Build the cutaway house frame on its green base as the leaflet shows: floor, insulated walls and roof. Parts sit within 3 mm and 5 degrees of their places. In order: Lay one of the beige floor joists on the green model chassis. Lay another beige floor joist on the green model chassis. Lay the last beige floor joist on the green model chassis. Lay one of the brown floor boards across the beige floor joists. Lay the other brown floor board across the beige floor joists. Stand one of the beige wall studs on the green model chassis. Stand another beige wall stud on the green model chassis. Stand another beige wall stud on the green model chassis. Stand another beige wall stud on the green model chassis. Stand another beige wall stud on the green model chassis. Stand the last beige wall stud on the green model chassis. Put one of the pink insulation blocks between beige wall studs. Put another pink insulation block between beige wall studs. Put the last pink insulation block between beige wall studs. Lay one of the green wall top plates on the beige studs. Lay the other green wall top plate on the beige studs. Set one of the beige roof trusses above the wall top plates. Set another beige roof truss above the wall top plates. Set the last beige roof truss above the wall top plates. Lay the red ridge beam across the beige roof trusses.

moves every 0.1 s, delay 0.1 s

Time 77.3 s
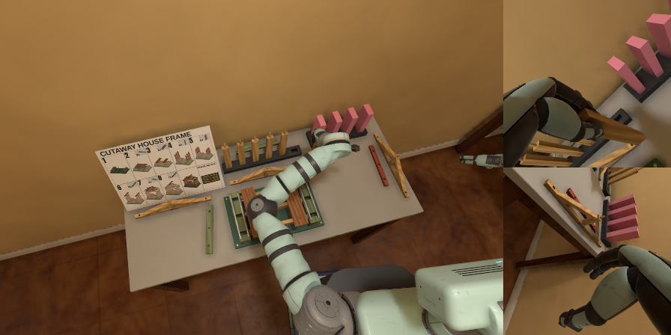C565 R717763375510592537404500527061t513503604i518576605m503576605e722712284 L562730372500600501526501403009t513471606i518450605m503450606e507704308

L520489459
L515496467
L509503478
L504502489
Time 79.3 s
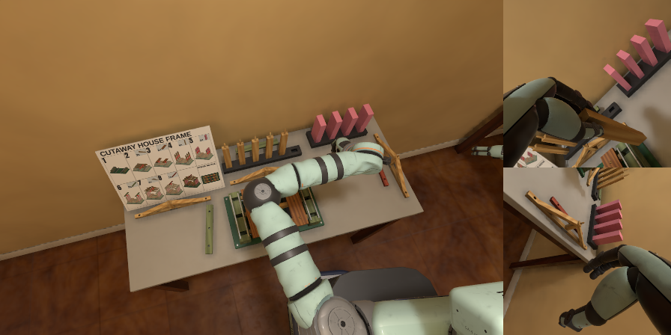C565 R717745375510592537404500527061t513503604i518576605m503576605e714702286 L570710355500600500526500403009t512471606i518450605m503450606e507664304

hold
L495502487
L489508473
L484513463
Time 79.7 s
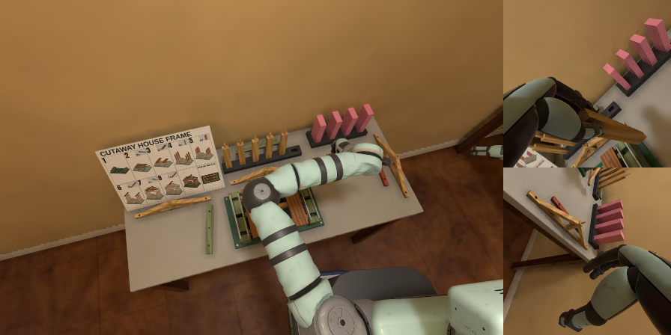C565 R717745375511592537404500527061t513503604i518576605m503576605e714703286 L569712352500600500526500403009t512471606i518450605m503450606e503664302

L482517456
L481517454
L481518456
L487520467
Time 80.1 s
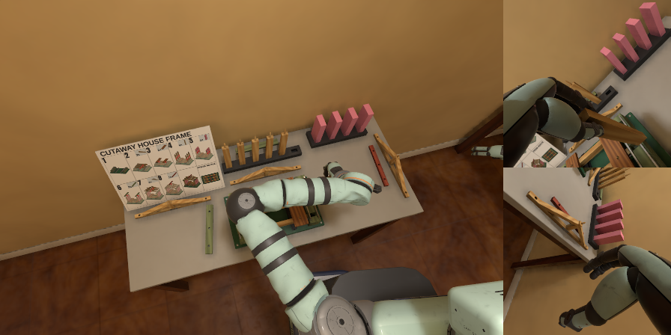C565 R717745375511592537404500527061t513503604i518576605m503576605e714703286 L562719333500600501526501403009t512471606i518450605m503450606e493666296

L492520480
L496512490
hold
L499499498
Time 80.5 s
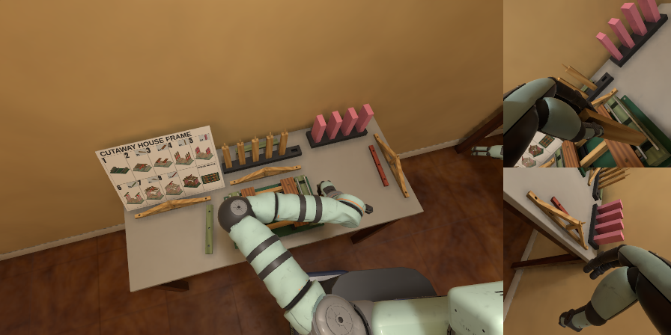C565 R717745375511592537404500527061t513503604i518576605m503576605e714703286 L559726326500600500526500403009t512471606i518450605m503450606e492669294

hold
hold
L499500499498502501500
L499502499496503502500
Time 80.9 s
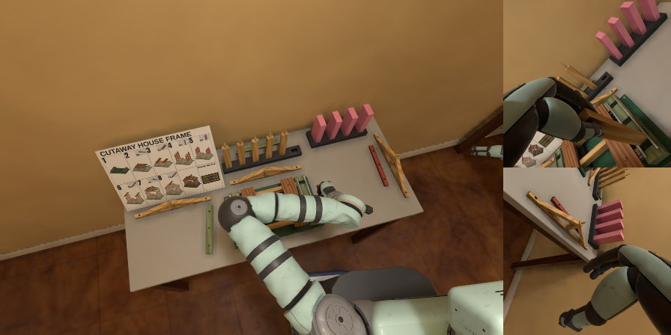C565 R717745375511592537404500527061t513503604i518576605m503576605e714703286 L559727326499600499525499403009t512471606i518450605m503450606e492669294

L499505499497502501500
L499507499
hold
L499500499
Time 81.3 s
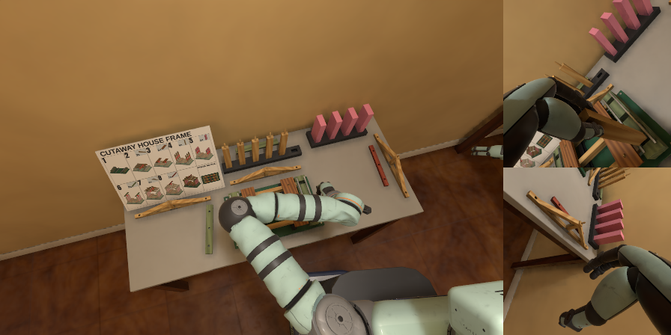C565 R717745375511592537404500527061t513503604i518576605m503576605e714703286 L559730326498600496523496403009t512471606i518450605m503450606e492671295

hold
hold
L500501498
L500504499
L500506499
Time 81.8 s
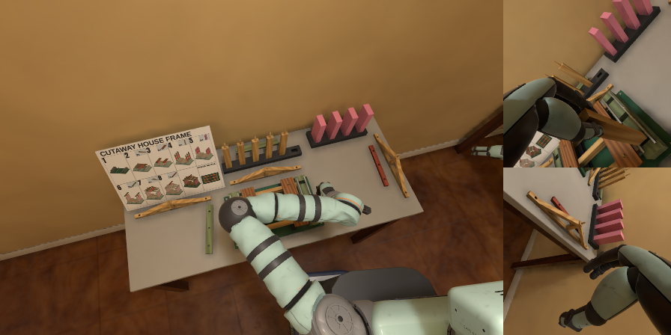C565 R717745375511592537404500527061t513503604i518576605m503576605e714703286 L559730326498600496523497403009t512471606i518450605m503450606e492672295

L499507498
L499507499
L499507499
hold
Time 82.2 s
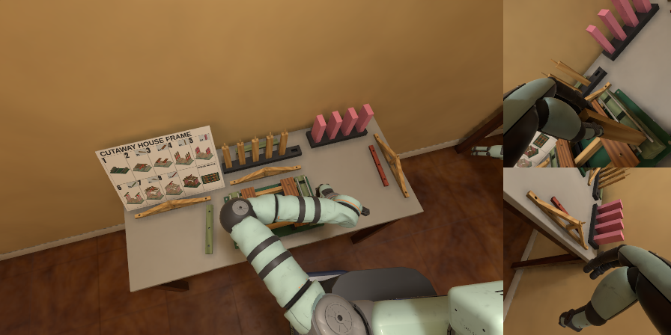C565 R717745375511592537404500527061t513503604i518576605m503576605e714703286 L559734326498600496523496403009t512471606i518450605m503450606e492675295

L499500499
hold
hold
L499505499
L499511499
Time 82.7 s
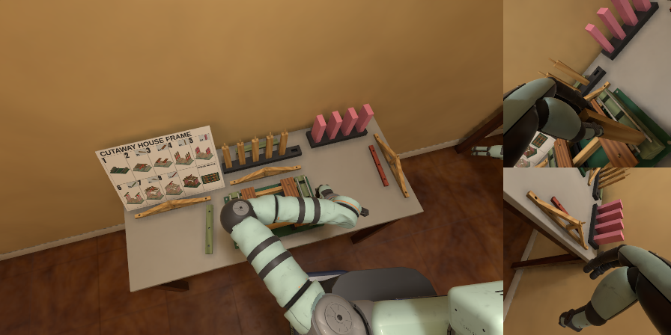C565 R717745375511592537404500527061t513503604i518576605m503576605e714703286 L559735326498600496523497403009t512471606i518450605m503450606e492676295

L499512499
L499510498
L499505498
hold
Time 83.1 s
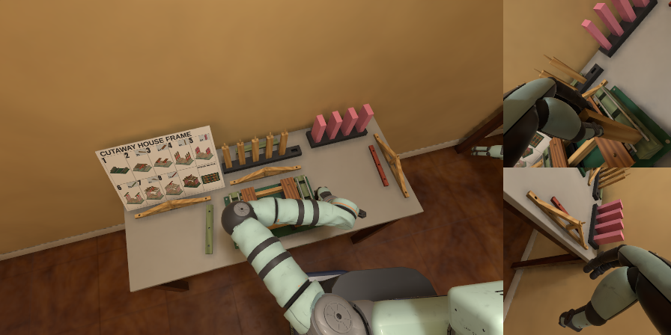C565 R717745375511592537404500527061t513503604i518576605m503576605e714703286 L559740326498600496523496403009t512471606i518450605m503450606e493679294

hold
L499499499t499497498i500501500m500500499
L499500499t500499500i500501500m500500499
L499499499t501500500i500499500m500499500
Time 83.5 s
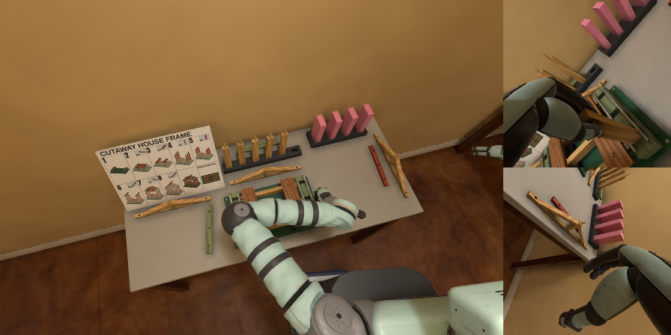C565 R717745375511592537404500527061t513503604i518576605m503576605e714703286 L559741326498600496523497403011t512473606i518449605m503449606e493680294

Lt500501500i500499500
L499498499t500501500i500498500m500498501
L499496499t500502500i500498500m500498500
L499485498t500506500i500495500m500495500
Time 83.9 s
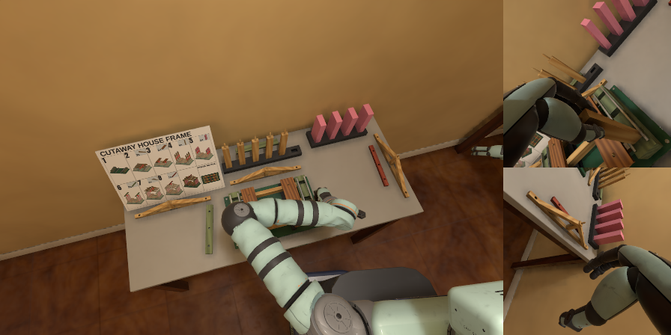C565 R717745375511592537404500527061t513503604i518576605m503576605e714703286 L559741326498600496523497403015t512474606i518447605m503447606e493679294

L499473499t500510499i500489500m500491499
L500461500
L498455503t500505499i500495500
L492465518i499500500
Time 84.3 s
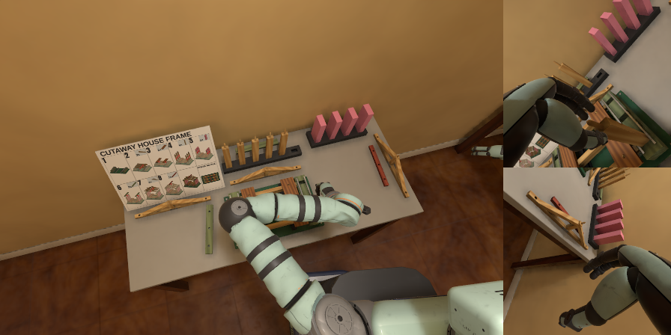C565 R717745375511592537404500527061t513503604i518576605m503576605e714703286 L559725326499600496523497403033t512483605i518437606m503439605e492668294

L485478536500499500500i500502500m501500500
L482485544501499500500t501500500i500501500
L482488546
L481492546
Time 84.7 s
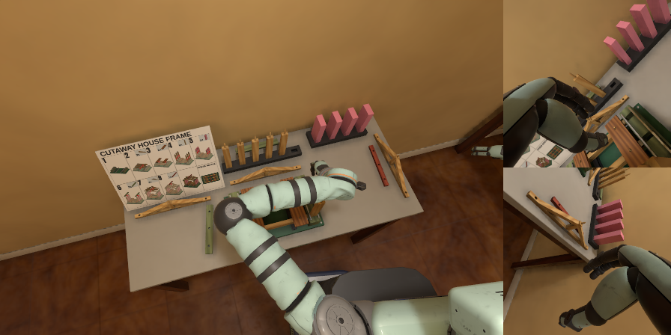C565 R717745375511592537404500527061t513503604i518576605m503576605e714703286 L552718345499600496524497403032t513483605i518439606m504439605e490666293

L481495545502499500500
L482498545
L482501546
L482505546502500499500
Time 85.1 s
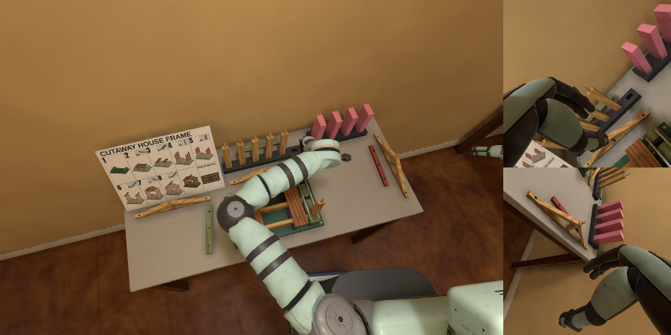C565 R717745375511592537404500527061t513503604i518576605m503576605e714703286 L544717365499600497525497403032t513483605i518439606m504439605e493669295

L481509545
L481513545503499500500
L482516544
L483517543
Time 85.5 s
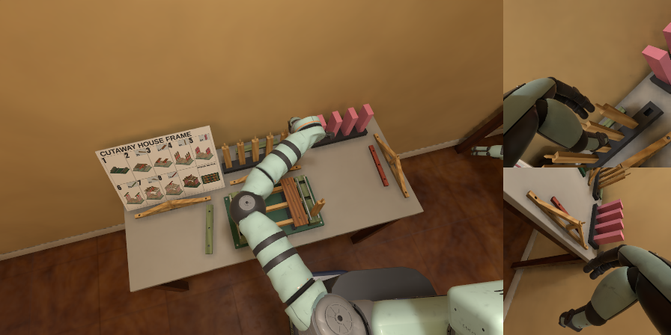C565 R717745375511592537404501527061t513503604i518576605m503576605e714703286 L537721384500600498526498403032t513483605i518439606m504439605e498673299

L484518540502499500500
L489522525
L495523510
R499497498 L497515502502500501500
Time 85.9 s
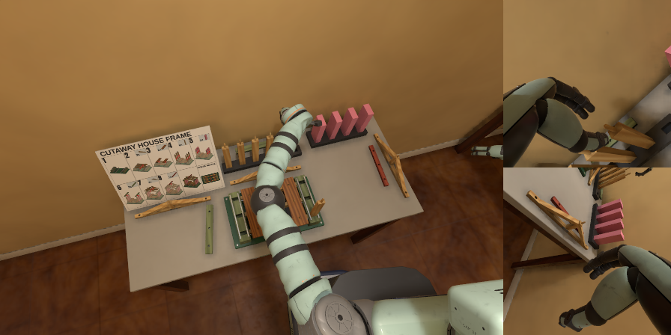C565 R717745375511592537404500527061t513503604i518576605m503576605e714703286 L531730398500600498526498404032t513483605i518439606m504439605e511679305

hold
hold
hold
hold
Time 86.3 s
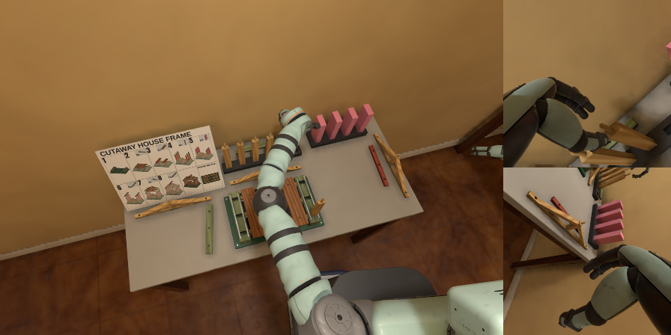C565 R717745375511592537404500527061t513503604i518576605m503576605e714703286 L531733398500600500526500403032t513483605i518439606m504439605e512681306

L500508498
L500518498
L499525498
L499528498
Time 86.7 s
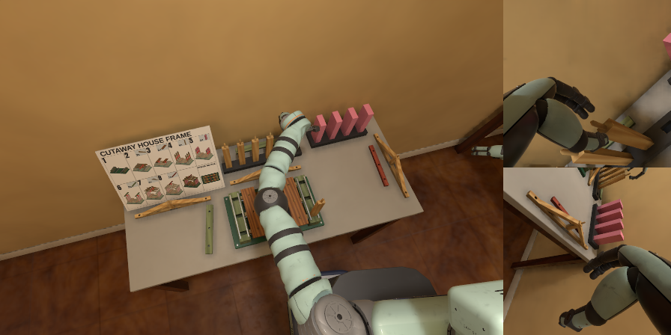C565 R717745375511592537404500527061t513503604i518576605m503576605e714703286 L531739398499600500526500403032t513483605i518439606m504439605e513684306

L500526498
L500520498
L500510498
hold
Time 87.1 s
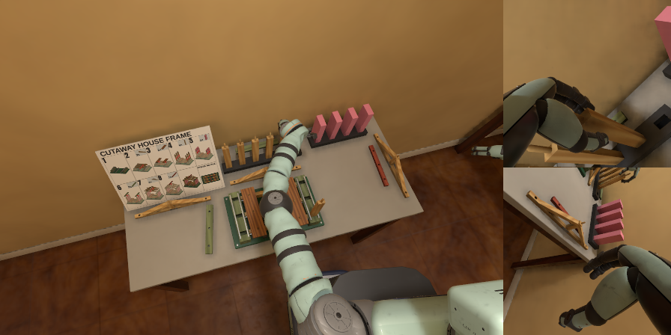C565 R717745375511592537404500527061t513503604i518576605m503576605e714703286 L531750398500600500526500404032t513483605i518439606m504439605e517690306

hold
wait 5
Lt501486499i500508500m500509500
Lt501485499
Lt501487500i500509500m500510500
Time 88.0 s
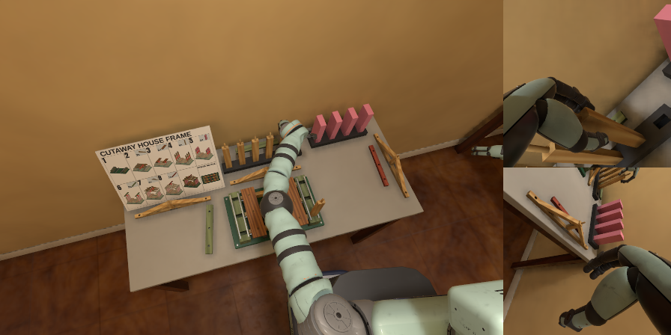C565 R717745375511592537404500527061t513503604i518576605m503576605e714703286 L531750398499600500526500404023t513478605i518442606m504443605e517690305

Li500506500
Lt500496500m500504500
Lt500492499i500506499m499506499
Lt500489497i499508498m499507498
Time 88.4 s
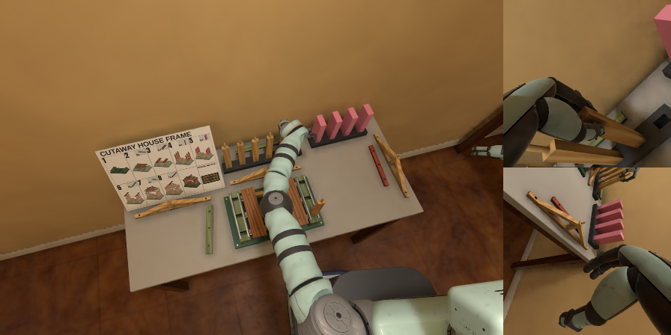C565 R717745375511592537404500527061t513503604i518576605m503576605e714703286 L531750398499600500526500403011t514471606i518448606m503449606e517690305

Lt499488496i499510497m500508497
Lt499490496i499510496m501507495
Lt498490496i499508496
hold
hold
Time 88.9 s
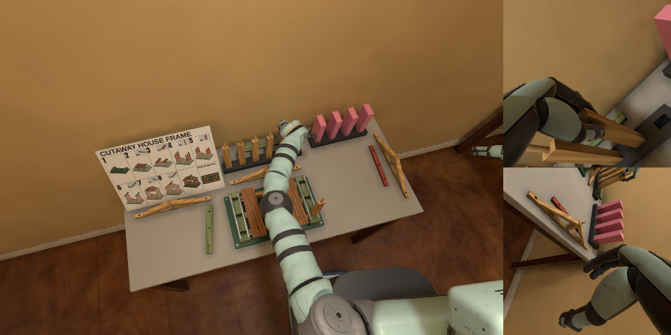C565 R717745375511592537404500527061t513503604i518576605m503576605e714703286 L531750398499600500526500404010t512473605i517451605m503451604e517690306

L500486498
L500473496e490485501
L503467487
L507464477
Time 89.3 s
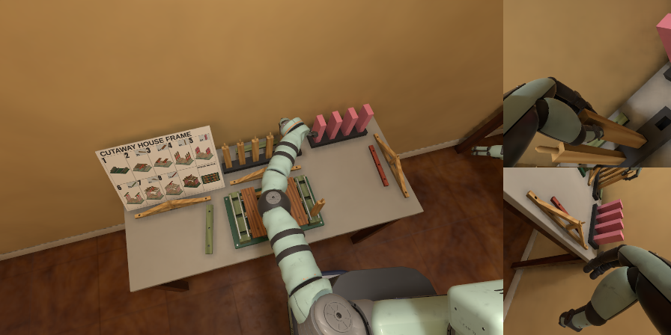C565 R717745375511592537404500527061t513503604i518576605m503576605e714703286 L532743397499600500526500404010t512473605i517451604m503451604e511685305

L511467468
L513471462
L514474459
L516477458
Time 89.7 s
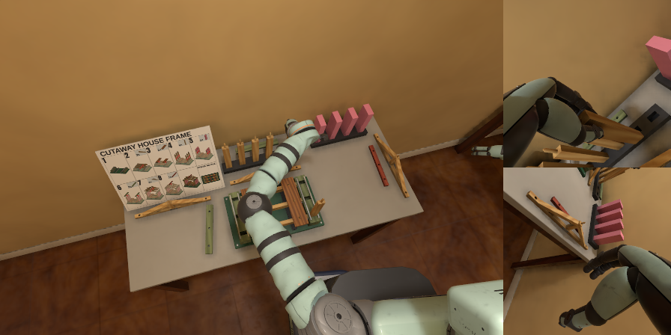C565 R717745375511592537404500527061t513503604i518576605m503576605e714703286 L537731386499600501526501404010t511473605i517451604m503451604e501680300

L516482456
L517486455e488487492
L517490455e490488493
L517494454e493491495
